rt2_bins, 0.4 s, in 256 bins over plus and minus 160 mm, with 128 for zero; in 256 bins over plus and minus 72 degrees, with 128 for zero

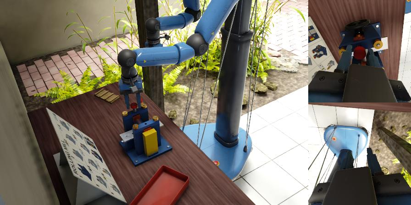R 313 -153 949, 0 0 -100, 26 -97 0, 35. L 606 187 998, 0 1 -100, -91 42 1, 37. Base. Camera 987 1169 1778, -35 -72 -60, -87 48 -7

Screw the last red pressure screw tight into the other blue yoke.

0 128 128 128 128 128 128 161 126 125 144 128 128 130 133 128 128 128
